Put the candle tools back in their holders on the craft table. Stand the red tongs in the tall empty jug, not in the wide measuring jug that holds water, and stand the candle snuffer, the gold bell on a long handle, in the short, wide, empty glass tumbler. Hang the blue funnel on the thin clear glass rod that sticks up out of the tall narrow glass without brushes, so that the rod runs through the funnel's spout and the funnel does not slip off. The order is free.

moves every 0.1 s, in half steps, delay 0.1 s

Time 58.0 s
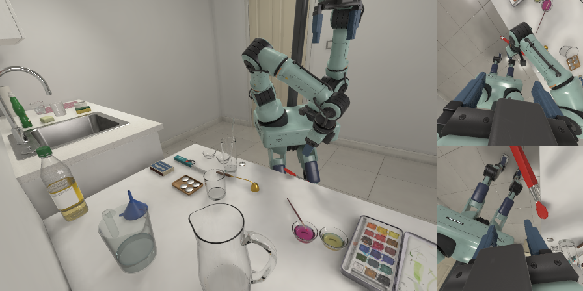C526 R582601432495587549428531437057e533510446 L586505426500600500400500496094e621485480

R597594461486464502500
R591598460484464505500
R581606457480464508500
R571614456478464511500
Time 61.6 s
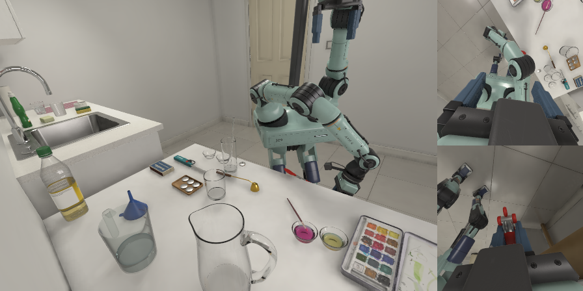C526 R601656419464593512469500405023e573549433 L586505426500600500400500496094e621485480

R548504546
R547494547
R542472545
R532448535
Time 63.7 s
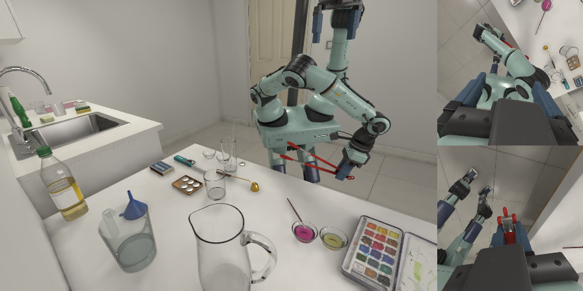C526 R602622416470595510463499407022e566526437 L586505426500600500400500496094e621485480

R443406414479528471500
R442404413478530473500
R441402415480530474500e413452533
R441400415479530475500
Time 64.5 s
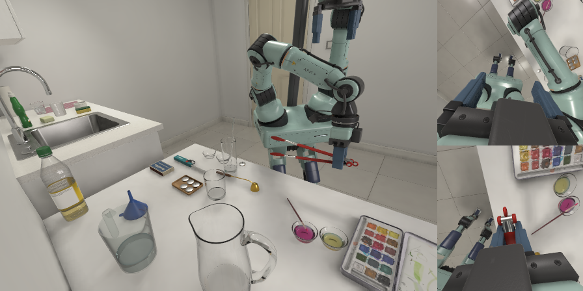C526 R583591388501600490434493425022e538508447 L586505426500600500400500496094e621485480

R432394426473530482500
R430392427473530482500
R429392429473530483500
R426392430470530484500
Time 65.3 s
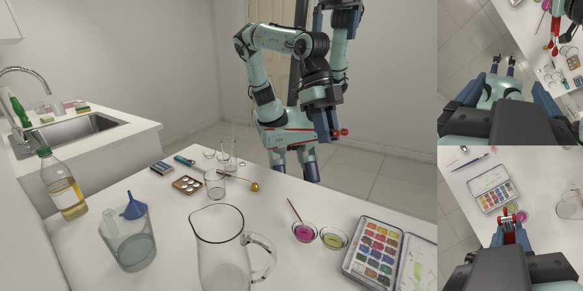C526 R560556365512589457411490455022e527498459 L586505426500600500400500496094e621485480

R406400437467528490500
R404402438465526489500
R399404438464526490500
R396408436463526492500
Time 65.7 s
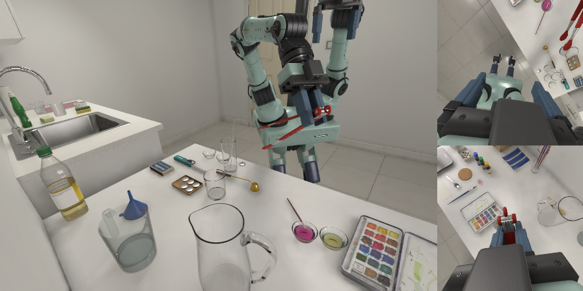C526 R545540354509579439405489471022e524496463 L586505426500600500400500496094e621485480

R393414437463526492500
R391418436462524491500
R387422436459524492500
R385426435459522492500
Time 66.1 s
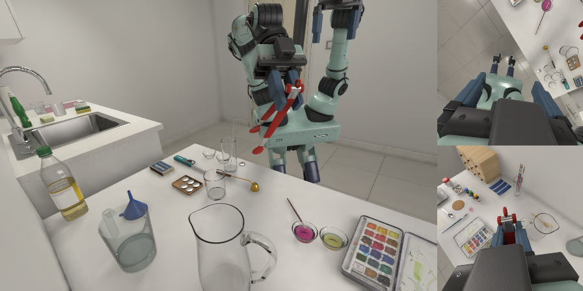C526 R527526343503564423401489488022e521497463 L586505426500600500400500496094e621485480

R382430436456522493500
R384438437456520493500
R389446440455520495500
R395456443455518495500
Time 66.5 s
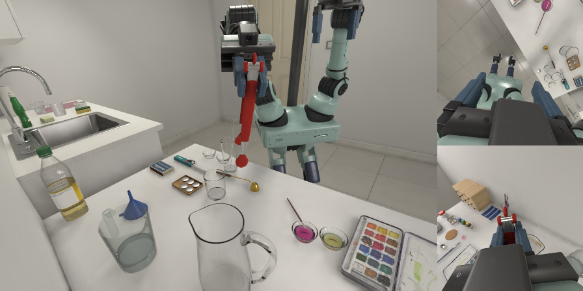C526 R509514333495543410400493502022e518502460 L586505426500600500400500496094e621485480

R405466448454516494500
R414478453454516494500
R430490461454514494500
R446500470456512493500
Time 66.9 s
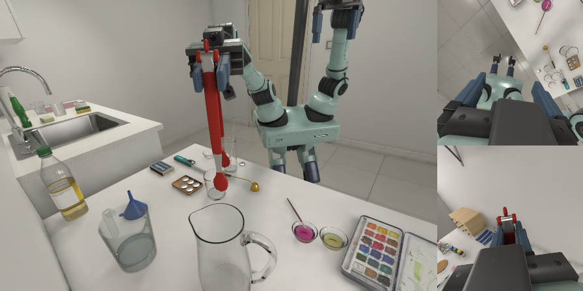C526 R493509324487519403401498512022e515509454 L586505426500600500400500496094e621485480

R465510480463508494500
R481516490471506496500
R490512497
R496506500491502500500
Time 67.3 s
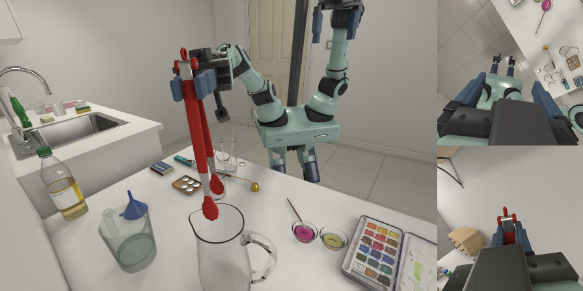C526 R487511320483499401402505517022e514514451 L586505426500600500400500496094e621485480

hold
hold
hold
hold
R501520498499500497500e506498497
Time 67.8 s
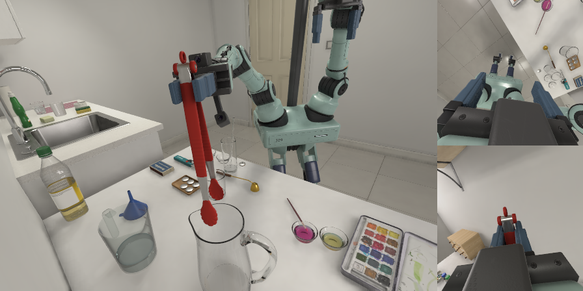C526 R487511320483497402402505517022e514514451 L586505426500600500400500496094e621485480

R501542498500500496500e507500495
R498572499498500495500
R496590500499500493500
R490608502499500493500
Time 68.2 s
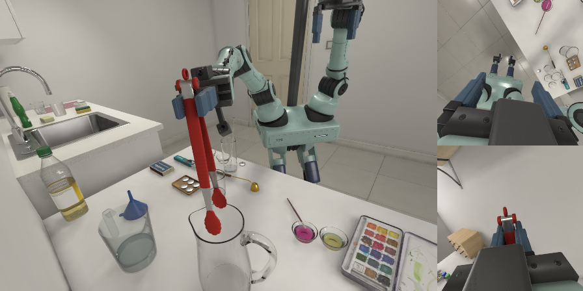C526 R487518320483497402402507517022e515514451 L586505426500600500400500496094e621485480

R487618502497500492500
R487626504497500492500
R487628502498500490500
R487624502500500491500
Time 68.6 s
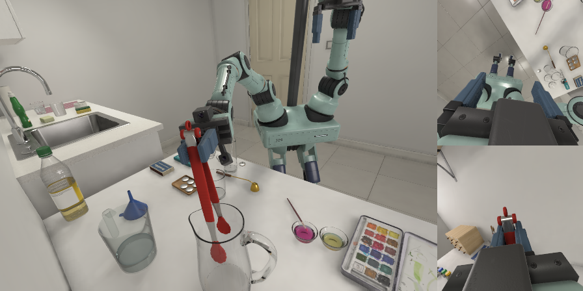C526 R485538320482496402402512517022e513518449 L586505426500600500400500496094e621485480

R489620503499500493500
R489608503499500493500
R492594503
R493572501500500496500
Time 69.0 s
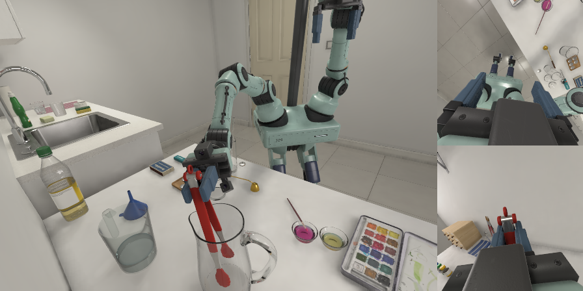C526 R483557321482497402403516517022e510527445 L586505426500600500400500496094e621485480

R495554502500500496500
R497532501
hold
hold
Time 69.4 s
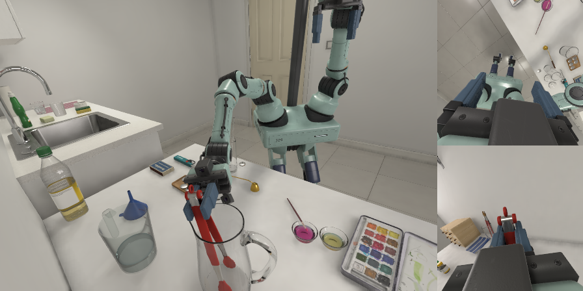C526 R482566321482497402403519517022e509533444 L586505426500600500400500496094e621485480

hold
hold
R500500500500500500540
R500500500500500500540
R500500500500500500534
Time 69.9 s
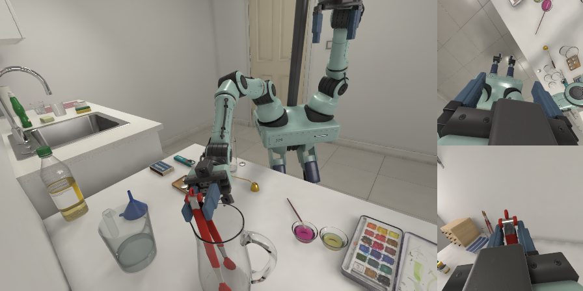C526 R482566321482497402403519517046e509534443 L586505426500600500400500496094e621485480

hold
R502500510
R506498528
R508496549
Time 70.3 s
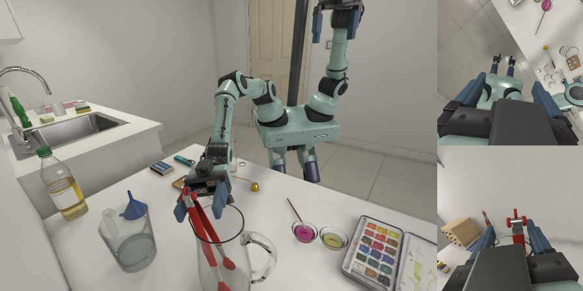C526 R482566322482497402403519517064e509533444 L586505426500600500400500496094e621485480

R511492565
R512494572
R512494567
R511496553
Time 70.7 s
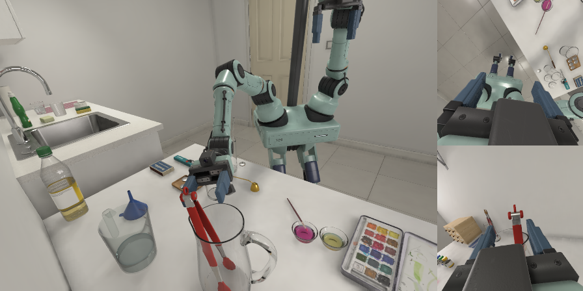C526 R484565332482497402403519517064e508524448 L586505426500600500400500496094e621485480

R507496531
hold
hold
R500500500
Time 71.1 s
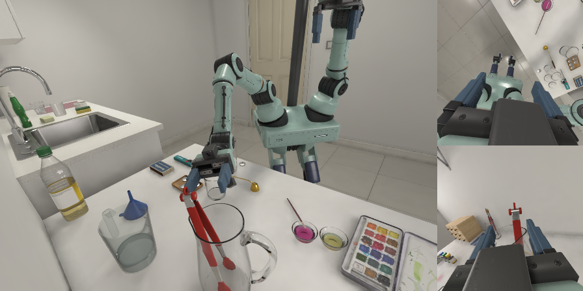C526 R485564337482497402403519517064e507519452 L586505426500600500400500496094e621485480

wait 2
R502496510506504497500
R501488523512510490500
R503474547521516486500
R503466572525522482482
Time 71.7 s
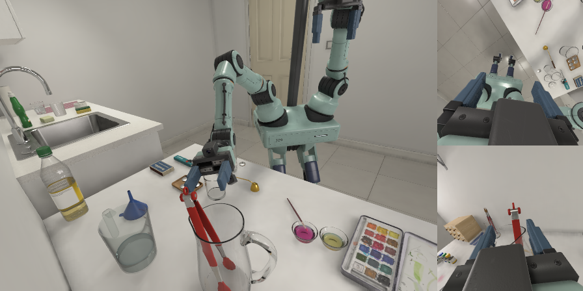C526 R485563339479501402404521521064e508517453 L586505426500600500400500496094e621485480

R498458598529524479500
R494458619531526476500
R484460629531528476500
R477464635530528477500
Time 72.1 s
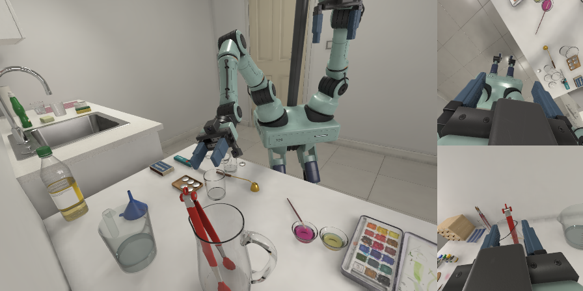C526 R485557355468520407411527537046e512501465 L586505426500600500400500496094e621485480

R465474635532530478500
R450484634532530478500
R436498627532532478500
R421512617529532479500
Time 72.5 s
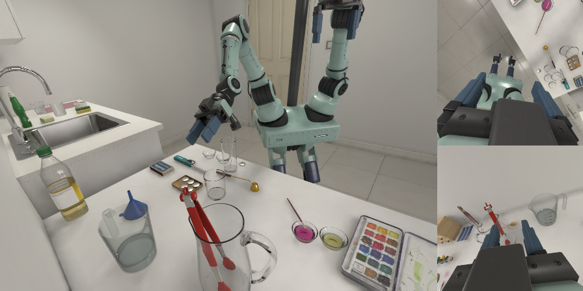C526 R478553377456539419422529556046e517488482 L586505426500600500400500496094e621485480

R407530600529532479500
R395546585528532481500
R386560567527532483500
R383570552524532483500
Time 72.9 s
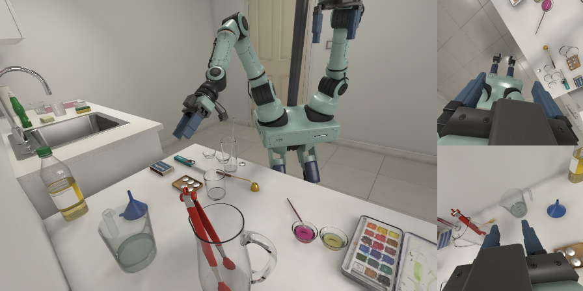C526 R463557393449557436437526573046e518485490 L586505427500600500400500496094e621485480

R384578536524532485500
R384584523524530485500
R388588511523530487500
R392592504522528489500
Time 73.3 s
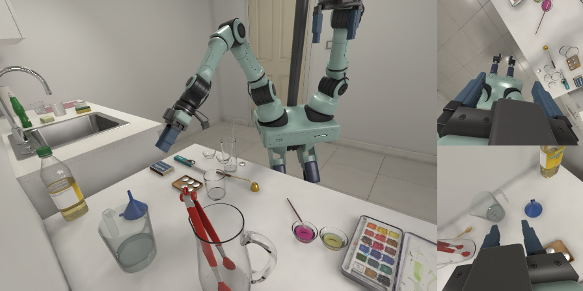C526 R444570399444569454453520586046e514490481 L586505426500600500400500496094e621485480

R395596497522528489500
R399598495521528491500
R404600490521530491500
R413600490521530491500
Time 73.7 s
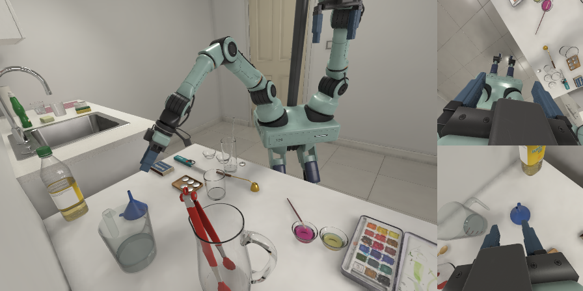C526 R426585398442577472469511594046e504505468 L586505426500600500400500496094e621485480

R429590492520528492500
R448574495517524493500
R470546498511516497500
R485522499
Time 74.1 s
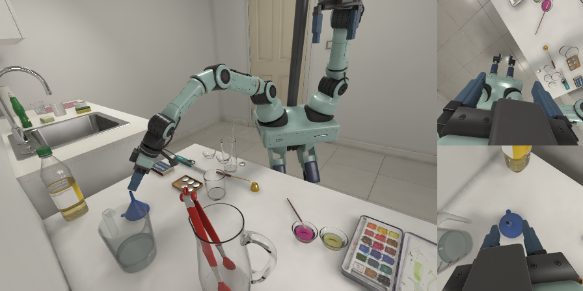C526 R415600397443582490484501599046e495526458 L586505426500600500400500496094e621485480

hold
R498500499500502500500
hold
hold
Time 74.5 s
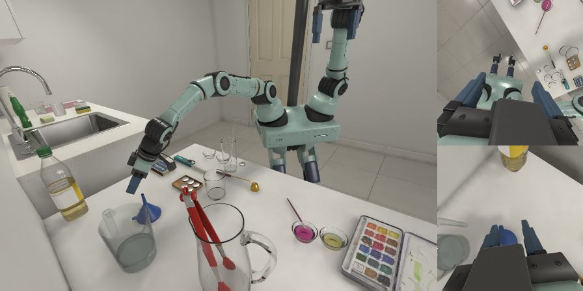C526 R414601397443582493487500599046e494532456 L586505426500600500400500496094e621485480

hold
hold
R514478498
R532458494
R563458479
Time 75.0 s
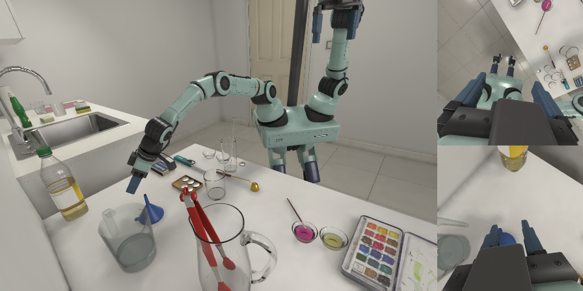C526 R415600397443582493487500599046e494532456 L586505426500600500400500496094e621485480

R587480464
R585514459
R564536464
R535536476
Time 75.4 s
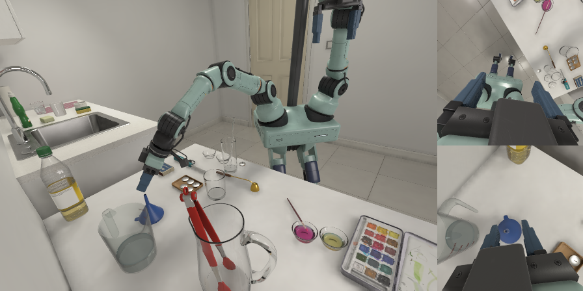C526 R427597391443582492487500599046e500524455 L586505426500600500400500496094e621485480

hold
hold
hold
hold
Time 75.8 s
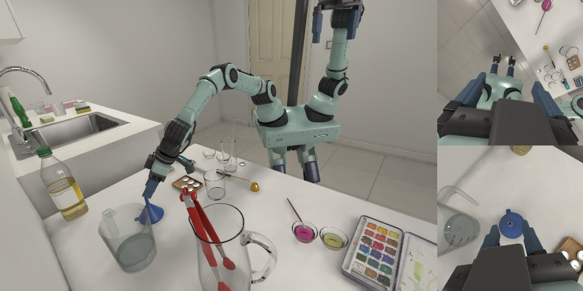C526 R430601389443582493487500599046e502526452 L586505426500600500400500496094e621485480

R491522500
R482542500
R474554498
R475550496
R481534497
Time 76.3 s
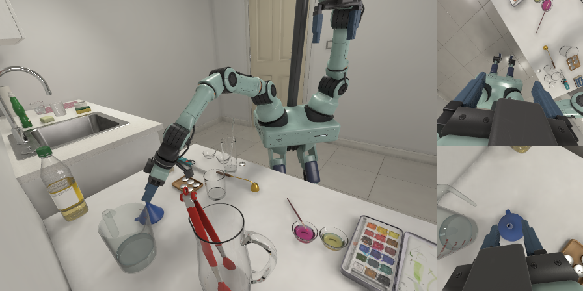C526 R428606389443582493487500599046e500530451 L586505426500600500400500496094e621485480

hold
hold
R500502500500500500477
hold
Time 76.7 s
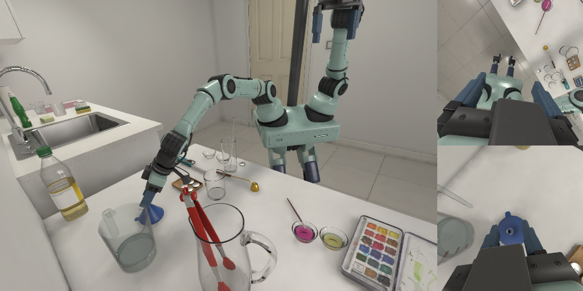C526 R426610389443582493487500599046e499535450 L586505426500600500400500496094e621485480

hold
hold
R500500500500500500487
hold
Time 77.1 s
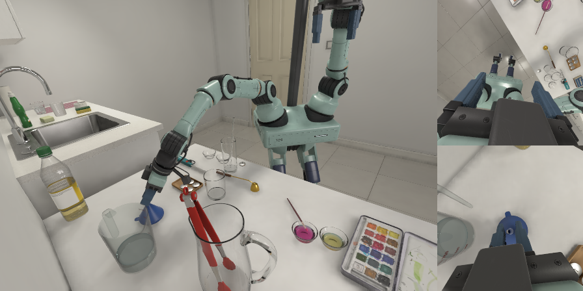C526 R426610389443582493487500599023e499535450 L586505426500600500400500496094e621485480

R500500500500500500496
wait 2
R502474501e509480500
R504444502e511462506
R509406505e515438515
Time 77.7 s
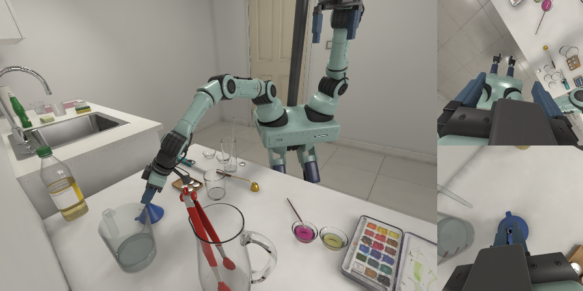C526 R426610389443582493487500599013e499535450 L586505426500600500400500496094e621485480

R516382508
R524368515502500501500
R533360519502498501500
R543362525504498502500
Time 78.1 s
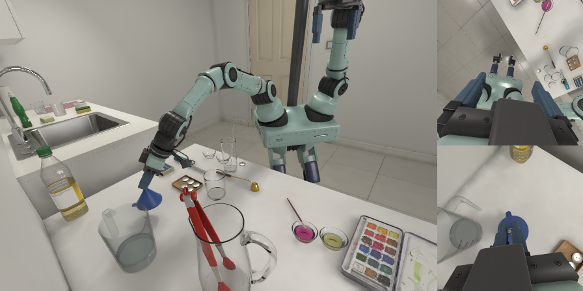C526 R428593390443582493487500599013e502523454 L586505426500600500400500496094e621484480

R551364531504498502500
R562370537504498502500
R568376542505498503500
R577384547505498503500
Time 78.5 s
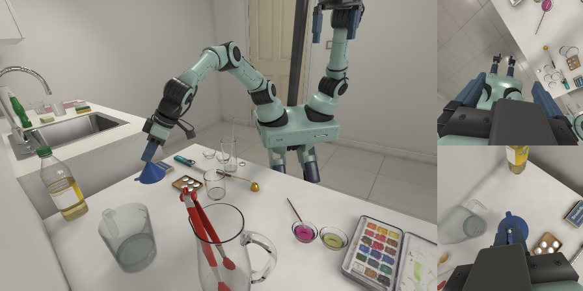C526 R436570394442581493486498599013e507507462 L586505426500600500400500496094e621485480

R583390548505498503500
R589396553504498502500
R596404557505498503500
R603414563
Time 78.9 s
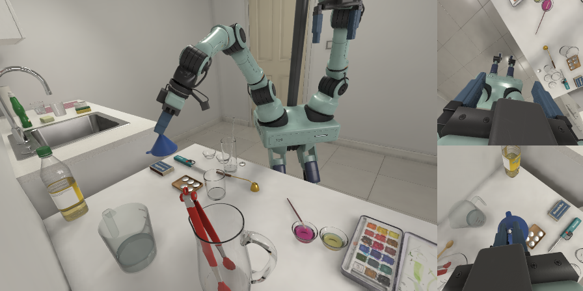C526 R449552402441580494484496599013e514494473 L586505426500600500400500496094e621485480

R609424564505498503500
R612434566505498503500
R617444570505498503500
R620456572505498503500
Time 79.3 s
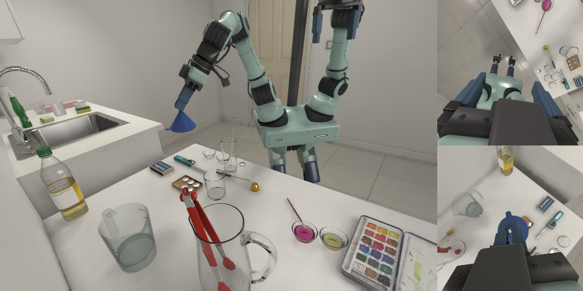C526 R468537414439579495482493598013e521483492 L586505426500600500400500496094e621485480

R624468574505498503500
R626484575507498504500
R627498573507498504500
R623516571507498504500
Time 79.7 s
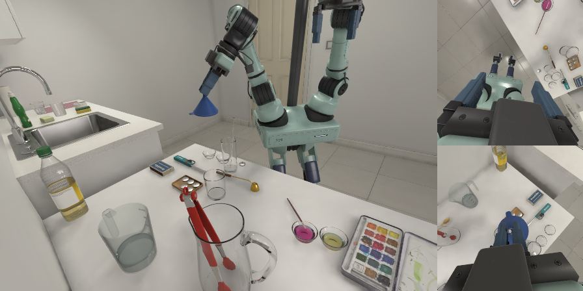C526 R486532425438578496481490598013e523481502 L586505426500600500400500496094e621485480

R614530566507496504500
R591544554507496504500
R564550538507496504500
R536540521
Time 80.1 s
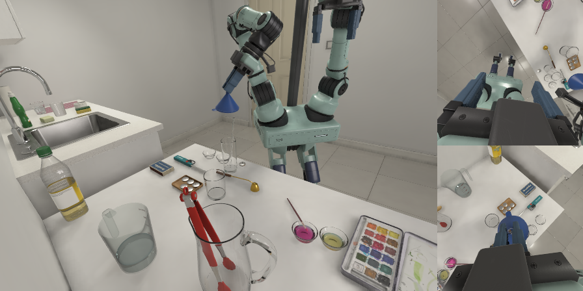C526 R504536436436577497479486597013e524480509 L586505426500600500400500496094e621485480

hold
R505508503503500499500
R502502501
hold
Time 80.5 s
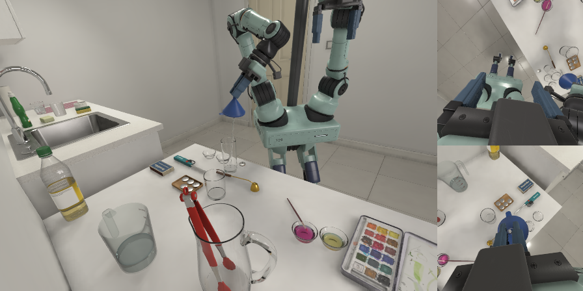C526 R509541439435576498479484596013e524480509 L586505426500600500400500496094e621485480

hold
R498520504
R495542506
R493562510
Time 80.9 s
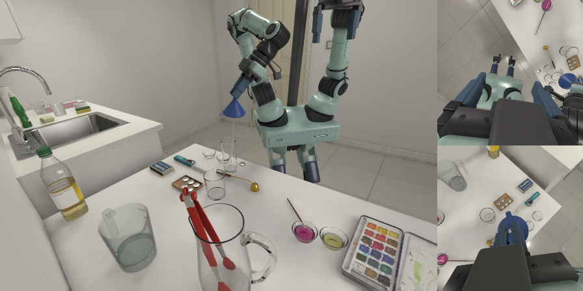C526 R509542439435576499479483596013e524480509 L586505426500600500400500496094e621484480

R493570510
R493572510
R493572510
R492572511
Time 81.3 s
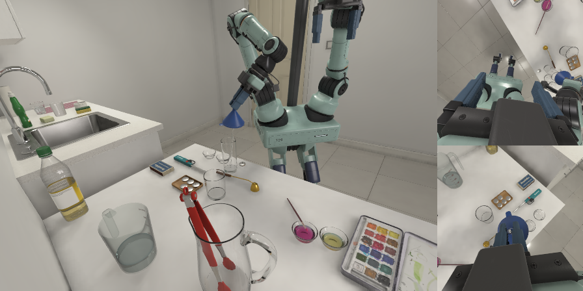C526 R507553440435576499479483596013e524480507 L586505426500600500400500496094e621485480

R494570512
R494562511
R495552509
R497534505
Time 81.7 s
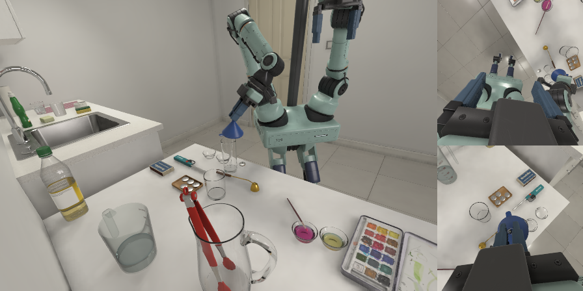C526 R506564442435576499479483596013e524480504 L586505426500600500400500496094e621485480

hold
hold
R500500500
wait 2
R500500500500500500533
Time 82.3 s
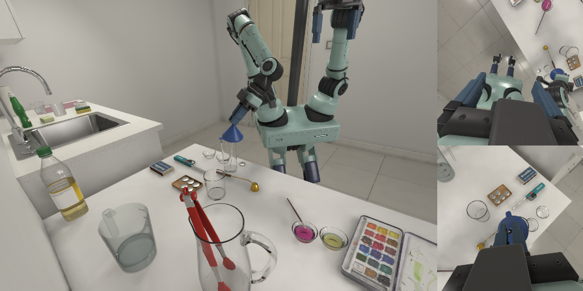C526 R506567443435576499479483596013e523481502 L586505426500600500400500496094e621485480

hold
hold
hold
R504492500
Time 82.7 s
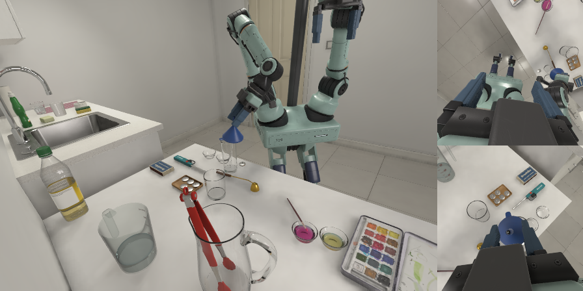C526 R506567443435576499479483596046e523481502 L586505426500600500400500496094e621485480

R514476498
R528456499
R537442499
R540436501
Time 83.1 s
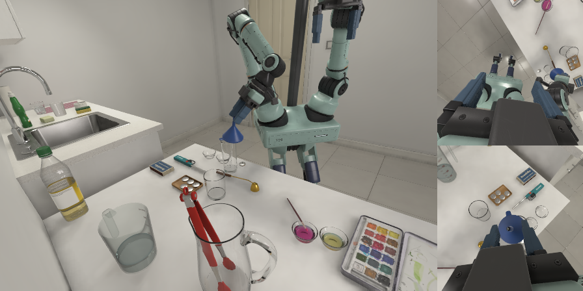C526 R508563442435576499479483596046e524480503 L586505426500600500400500496094e621485480

R538440502
R529454501
R518472500
hold
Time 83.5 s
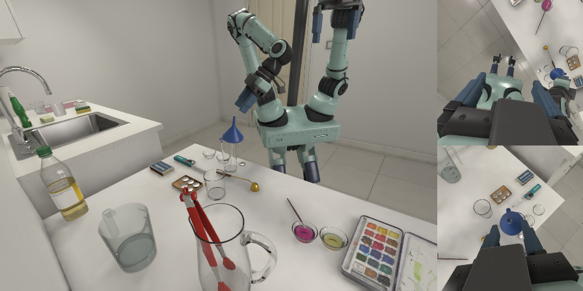C526 R514554443435576499479483596046e524480506 L586505426500600500400500496094e621485480

hold
hold
hold
R502492496496508498500
R503486490492516494500
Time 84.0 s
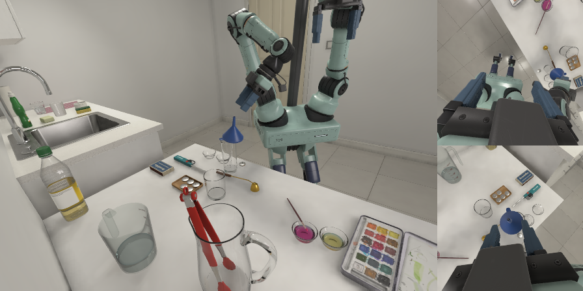C526 R515553443435576499479483596046e524480506 L586505426500600500400500496094e621485480

R498490474489526490500
R489502456487532486490
R480526435488536485500
R474548421486540484500
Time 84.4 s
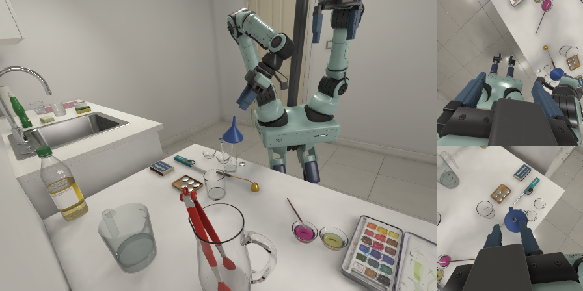C526 R514552438440580503492490599036e524480503 L586505427500600500400500496094e621485480

R472572415488542485500
R474588416487542486500
R483604425487542486500
R490614436489542487500
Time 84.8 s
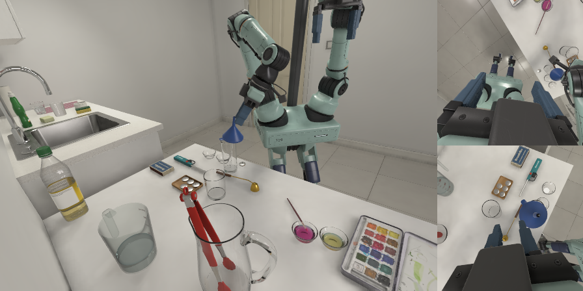C526 R510563425449585511515496599036e523484488 L586505426500600500400500496094e621484480

R503624452489544487500
R510628467490544488500
R519632485490544488500
R522632500492544489500
